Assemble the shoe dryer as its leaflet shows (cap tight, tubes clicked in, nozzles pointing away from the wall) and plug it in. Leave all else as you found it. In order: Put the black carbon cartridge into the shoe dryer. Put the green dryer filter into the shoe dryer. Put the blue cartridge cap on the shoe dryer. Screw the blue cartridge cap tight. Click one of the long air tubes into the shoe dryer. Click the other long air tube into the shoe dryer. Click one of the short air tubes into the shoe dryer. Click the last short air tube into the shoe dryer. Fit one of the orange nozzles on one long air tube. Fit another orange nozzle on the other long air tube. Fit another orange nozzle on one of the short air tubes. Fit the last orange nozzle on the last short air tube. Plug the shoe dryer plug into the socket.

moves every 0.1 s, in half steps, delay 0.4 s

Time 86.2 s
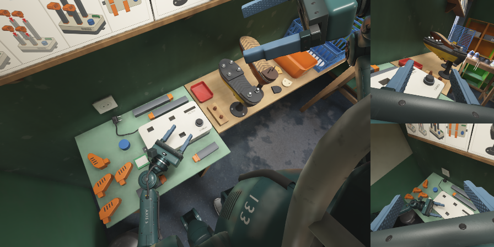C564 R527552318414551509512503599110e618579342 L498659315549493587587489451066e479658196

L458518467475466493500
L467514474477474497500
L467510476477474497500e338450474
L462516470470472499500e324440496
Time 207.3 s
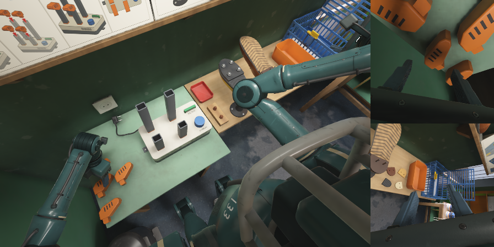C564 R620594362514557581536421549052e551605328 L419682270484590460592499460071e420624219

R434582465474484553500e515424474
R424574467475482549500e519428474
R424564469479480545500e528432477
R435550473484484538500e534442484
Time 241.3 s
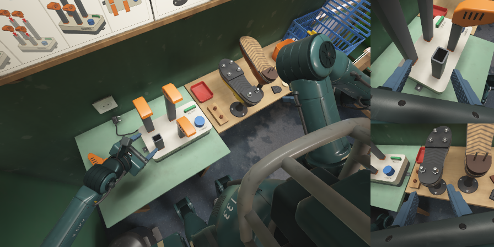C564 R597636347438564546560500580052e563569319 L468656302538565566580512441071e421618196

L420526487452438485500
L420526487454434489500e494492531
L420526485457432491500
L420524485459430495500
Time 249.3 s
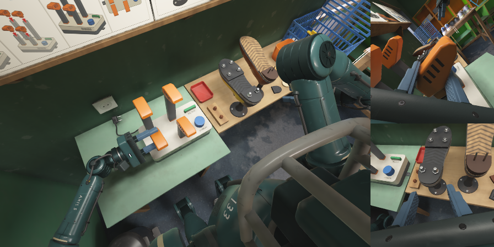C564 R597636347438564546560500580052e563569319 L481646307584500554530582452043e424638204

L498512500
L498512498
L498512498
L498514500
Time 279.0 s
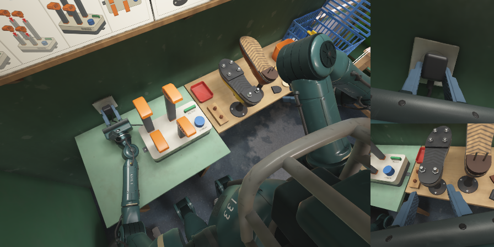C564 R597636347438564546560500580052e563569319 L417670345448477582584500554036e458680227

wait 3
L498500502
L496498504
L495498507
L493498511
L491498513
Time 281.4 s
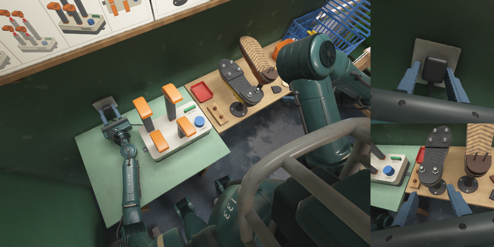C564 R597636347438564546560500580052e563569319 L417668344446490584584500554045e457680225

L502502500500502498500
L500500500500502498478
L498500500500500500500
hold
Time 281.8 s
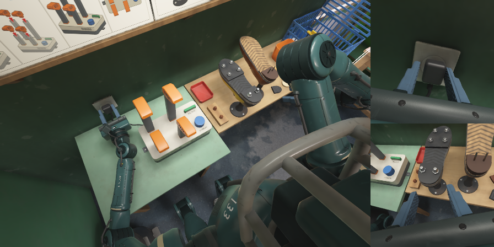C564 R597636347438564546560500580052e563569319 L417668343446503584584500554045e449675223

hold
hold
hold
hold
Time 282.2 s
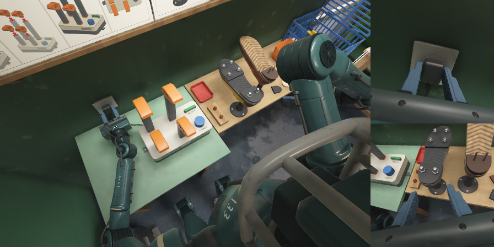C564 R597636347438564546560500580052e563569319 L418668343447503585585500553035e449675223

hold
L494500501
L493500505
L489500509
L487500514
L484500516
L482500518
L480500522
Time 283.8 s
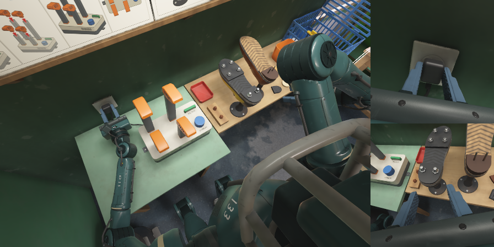C564 R597636347438564546560500580052e563569319 L418668344447502585585500553035e450675224

hold
L495506509
L493506513
L492506517
L488506521
L487506524
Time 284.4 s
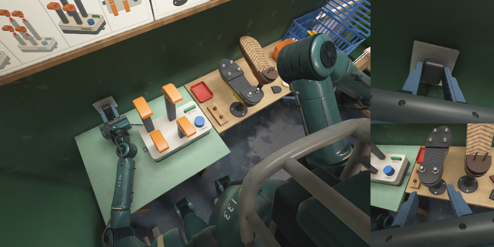C564 R597636347438564546560500580052e563569319 L418668344447502585585500553035e450675224

L483506528
L482506532
L478506535
L480504535
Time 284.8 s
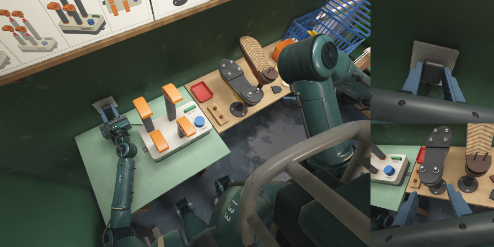C564 R597636346438564546560500580052e563569319 L418668344447502584585500553035e450675225

L498504504498500500500
hold
hold
hold
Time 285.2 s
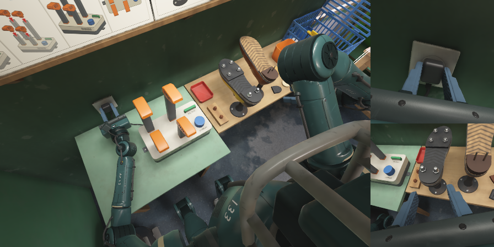C564 R597636346438564546560500580052e563569319 L417668345447502584584500553035e450675226

hold
hold
L498504504498502498500
L500504502
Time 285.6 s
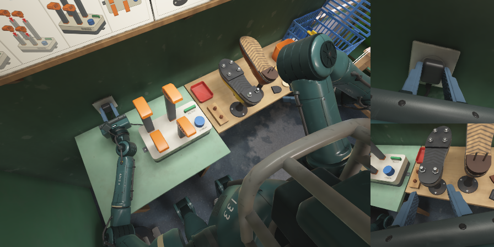C564 R597636347438564546560500580052e563569319 L417668345446502584584500554035e450675226

L502504500
L504504498
L503504494
L500500500500500500500
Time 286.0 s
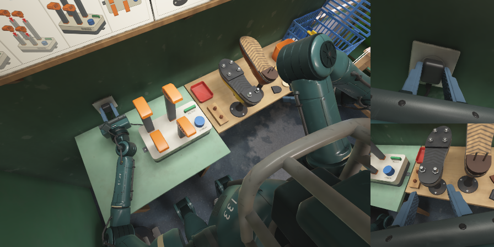C564 R597636347438564546560500580052e563569319 L417668345447502585585500553035e450675225

L500502500
hold
hold
hold
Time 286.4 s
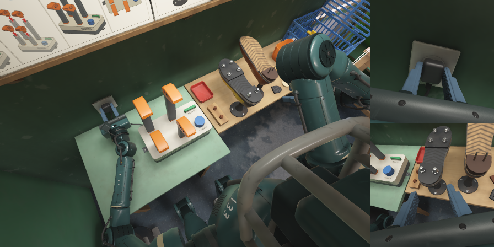C564 R597636347438564546560500580052e563569319 L417668345447502585585500553035e450675225

hold
L496504504498500498500
L495504507
L493504509
L491504511
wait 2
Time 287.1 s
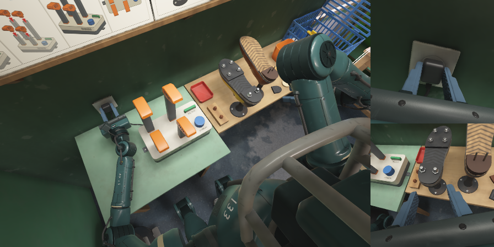C564 R597636347438564546560500580052e563569319 L417668345447502585585500553035e450675226

L493504509
L496504504
hold
L496504504
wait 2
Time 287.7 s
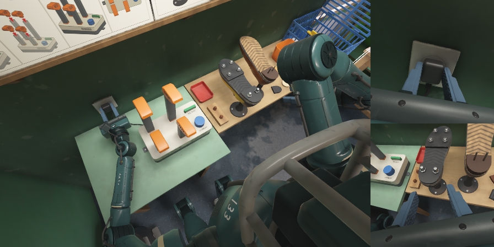C564 R597636347438564546560500580052e563569319 L417668345447502585585500553035e449675225

L498502502500500500500
hold
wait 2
L500500500
hold
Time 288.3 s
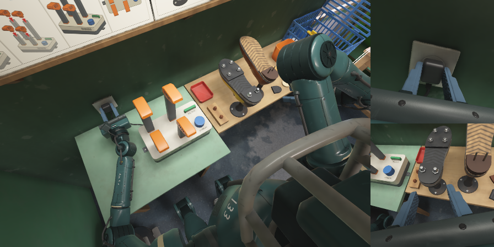C564 R597636347438564546560500580052e563569319 L417668345447502585585500553035e450675225

hold
hold
L500500500500500500519
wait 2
L500500500
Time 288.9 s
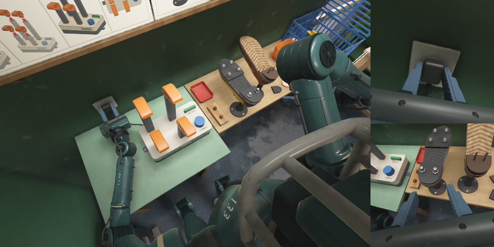C564 R597636347438564546560500580052e563569319 L417668345447502585585500553035e449675225

L502498498
L510490483498500500500
L518478464
L525466441500498498500
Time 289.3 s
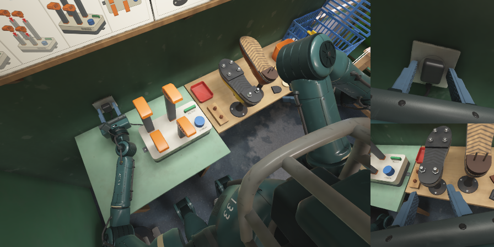C564 R597636347438564546560500580052e563569319 L417668345447502585585500553054e450675225

L530458424
L529454418
L525458423498500500500
L517468442498502500500
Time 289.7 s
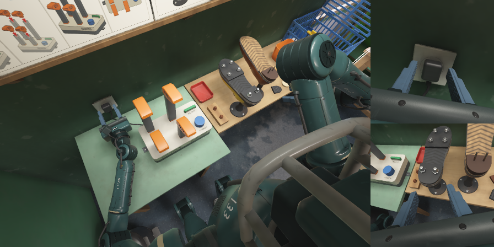C564 R597636347438564546560500580052e563569319 L421664337447503584584500554054e447673218

L512478460
L506490481
hold
hold
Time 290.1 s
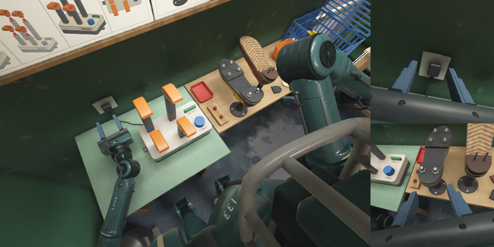C564 R597636347438564546560500580052e563569319 L427655322447505585585500553054e442668204

hold
hold
hold
hold
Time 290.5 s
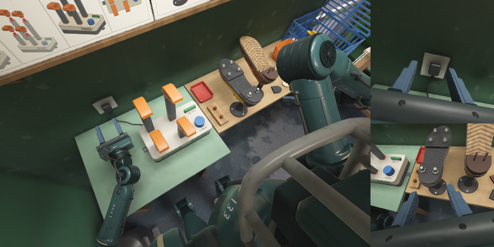C564 R597636347438564546560500580052e563569319 L428654319448504585585500553054e441667202

hold
hold
hold
hold
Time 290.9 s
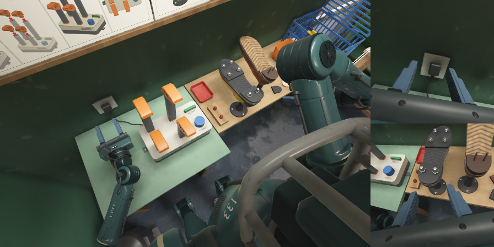C564 R597636347438564546560500580052e563569319 L428654319447504585585500553054e441667202

hold
hold
hold
hold
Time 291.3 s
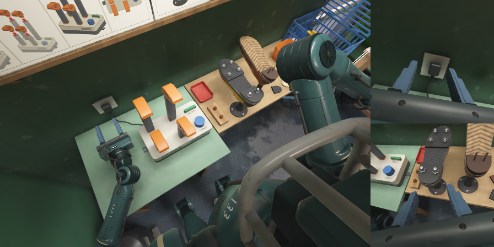C564 R597636347438564546560500580052e563569319 L428654319447504585585500553054e441667202

done
